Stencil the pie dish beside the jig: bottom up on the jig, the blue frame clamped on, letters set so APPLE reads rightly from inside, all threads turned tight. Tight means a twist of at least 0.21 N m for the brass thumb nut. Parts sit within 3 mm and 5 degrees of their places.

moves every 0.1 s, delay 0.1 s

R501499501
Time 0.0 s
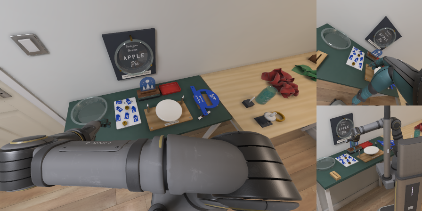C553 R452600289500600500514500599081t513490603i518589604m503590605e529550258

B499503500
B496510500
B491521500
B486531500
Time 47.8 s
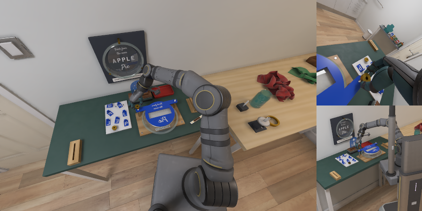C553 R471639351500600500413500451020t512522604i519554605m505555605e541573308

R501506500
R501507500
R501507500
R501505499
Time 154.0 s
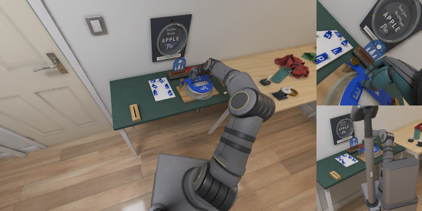C553 R556636406499600507475493596015t513525605i520553606m505553605e567573302

R426493497
R423497497498500499500
R422503497498500500500
R422508497498500500500
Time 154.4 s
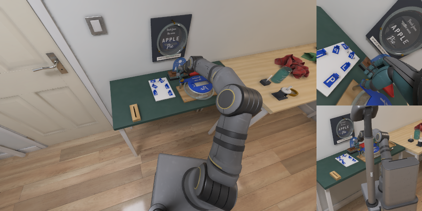C553 R534634405500600505475495597015t513525605i520553606m505553605e557569303

R424518497498501500500
R428526497498501500500
R436534497498501500500
R445539497498500499500
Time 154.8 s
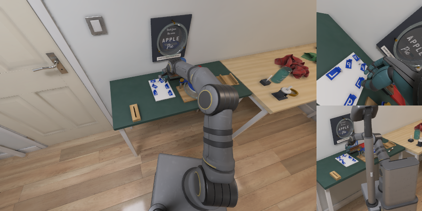C553 R510640405500600502476498597015t513525605i520553606m505553605e544571306

R457537498
R469531499499500500500
R482520499
hold
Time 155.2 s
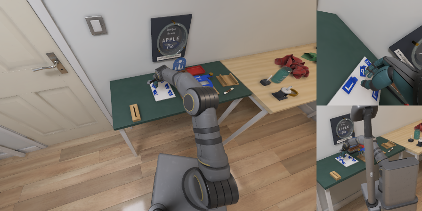C553 R497651404500600500476500597015t513525605i520553606m505553605e534577310

R498504500500500500500
hold
R501500500
hold
hold
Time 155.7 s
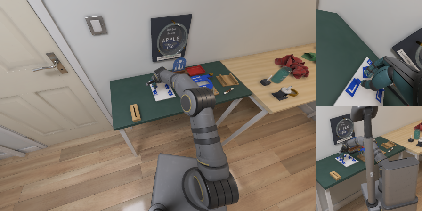C553 R495653404500600500476500597015t513525605i520553606m505553605e533579311

R501508500
R501516500
R500524500
R500525500
R500518500
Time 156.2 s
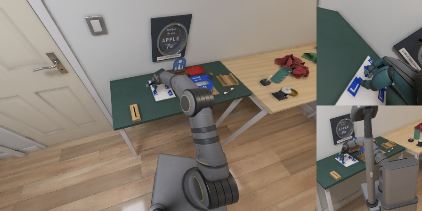C553 R495657404500600500476500597015t513525605i520553606m505553605e532581312

hold
hold
Rt500504500i500496500m500497500
Rt500506500i500494500m500495500
